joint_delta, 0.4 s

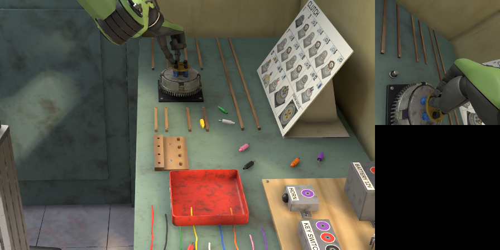R joints -13 42 96 -64 44, 387 -498 109, -15 -29 -95, 83 -55 4, 0, tips 18 36 125, 16 57 126, 6 44 68, -10 40 60. Torso joints 917. Base. Camera -1140 -618 814, 85 4 -53, 7 -100 3

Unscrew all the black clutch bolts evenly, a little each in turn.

R478509501558430500t496515495i502487495m500501496r500502497 B500500500
